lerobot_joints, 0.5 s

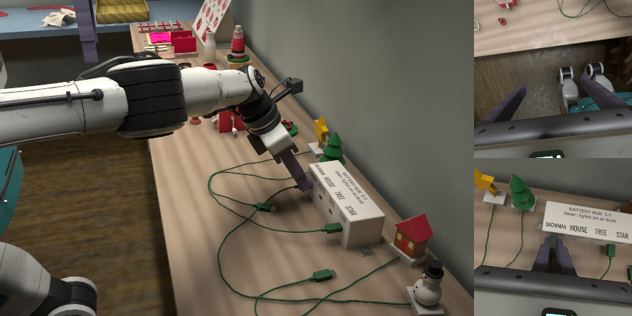R joints 91 -2 -113 56 -105 57 -110, 667 12 47, 50 -1 -86, -2 -100 0, 15. L joints 138 60 -99 128 -51 101 -110, 282 231 299, 0 0 -100, 0 -100 0, 128. Torso joints 233. Base. Camera 337 -700 568, 22 83 -51, 97 -26 0
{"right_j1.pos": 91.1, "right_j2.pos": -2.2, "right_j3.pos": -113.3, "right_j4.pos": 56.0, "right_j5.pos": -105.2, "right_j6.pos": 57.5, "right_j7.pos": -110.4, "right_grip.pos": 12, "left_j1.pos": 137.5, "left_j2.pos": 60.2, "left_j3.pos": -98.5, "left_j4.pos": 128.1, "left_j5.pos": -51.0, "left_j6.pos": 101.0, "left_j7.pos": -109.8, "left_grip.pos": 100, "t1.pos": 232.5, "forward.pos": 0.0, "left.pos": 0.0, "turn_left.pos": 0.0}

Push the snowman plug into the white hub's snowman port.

{"right_j1.pos": 91.3, "right_j2.pos": -1.9, "right_j3.pos": -113.4, "right_j4.pos": 56.9, "right_j5.pos": -105.5, "right_j6.pos": 57.5, "right_j7.pos": -109.7, "right_grip.pos": 25, "left_j1.pos": 137.5, "left_j2.pos": 60.1, "left_j3.pos": -98.5, "left_j4.pos": 128.1, "left_j5.pos": -51.0, "left_j6.pos": 101.0, "left_j7.pos": -109.8, "left_grip.pos": 100, "t1.pos": 232.6, "forward.pos": -0.6, "left.pos": -0.1, "turn_left.pos": 0.0}
